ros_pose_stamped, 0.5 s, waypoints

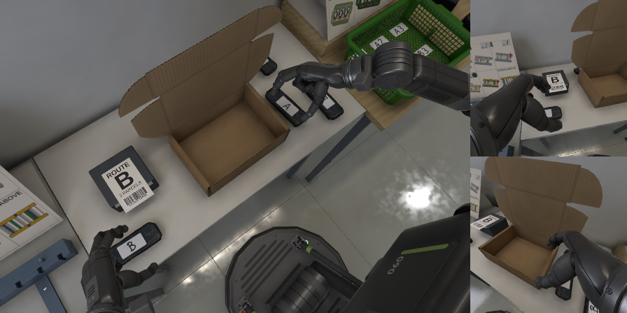R 403 -231 176, 7 53 -85, 100 0 8, 76, tips 15 1 124, 24 93 125, 7 92 125, -9 40 66, -21 39 60. L 404 231 178, 7 -53 -84, -100 1 -9, 77, tips 15 -1 124, 24 -93 125, 6 -93 125, -10 -41 66, -21 -39 60. Base. Camera 264 149 812, 20 -28 -94, -72 -69 5
right_pose: {position: {x: 0.4028, y: -0.2308, z: 0.1755}, orientation: {x: -0.672, y: -0.687, z: -0.222, w: 0.164}}
right_gripper: {position: 0.0764}
right_thumb: {thumb_x: 0.0153, thumb_y: 0.0010, thumb_z: 0.1243}
right_index: {index_x: 0.0239, index_y: 0.0927, index_z: 0.1254}
right_middle: {middle_x: 0.0068, middle_y: 0.0921, middle_z: 0.1253}
right_ring: {ring_x: -0.0094, ring_y: 0.0398, ring_z: 0.0660}
right_little: {little_x: -0.0212, little_y: 0.0394, little_z: 0.0598}
left_pose: {position: {x: 0.4042, y: 0.2311, z: 0.1778}, orientation: {x: 0.668, y: -0.690, z: 0.226, w: 0.167}}
left_gripper: {position: 0.0766}
left_thumb: {thumb_x: 0.0153, thumb_y: -0.0010, thumb_z: 0.1243}
left_index: {index_x: 0.0239, index_y: -0.0927, index_z: 0.1254}
left_middle: {middle_x: 0.0058, middle_y: -0.0925, middle_z: 0.1253}
left_ring: {ring_x: -0.0102, ring_y: -0.0405, ring_z: 0.0658}
left_little: {little_x: -0.0215, little_y: -0.0390, little_z: 0.0601}
base: {forward: 0.0000, left: 0.0000, turn_left: 0.000}

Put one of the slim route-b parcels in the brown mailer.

right_pose: {position: {x: 0.4021, y: -0.2315, z: 0.1755}, orientation: {x: -0.671, y: -0.688, z: -0.223, w: 0.165}}
right_gripper: {position: 0.0766}
right_index: {index_x: 0.0239, index_y: 0.0927, index_z: 0.1253}
right_middle: {middle_x: 0.0068, middle_y: 0.0919, middle_z: 0.1253}
right_ring: {ring_x: -0.0095, ring_y: 0.0398, ring_z: 0.0659}
right_little: {little_x: -0.0211, little_y: 0.0395, little_z: 0.0598}
left_pose: {position: {x: 0.4038, y: 0.2303, z: 0.1780}, orientation: {x: 0.668, y: -0.690, z: 0.225, w: 0.167}}
left_gripper: {position: 0.0767}
left_index: {index_x: 0.0239, index_y: -0.0927, index_z: 0.1253}
left_middle: {middle_x: 0.0058, middle_y: -0.0924, middle_z: 0.1253}
left_ring: {ring_x: -0.0103, ring_y: -0.0406, ring_z: 0.0656}
left_little: {little_x: -0.0210, little_y: -0.0391, little_z: 0.0594}
base: {forward: 0.0223, left: -0.0456, turn_left: -0.144}
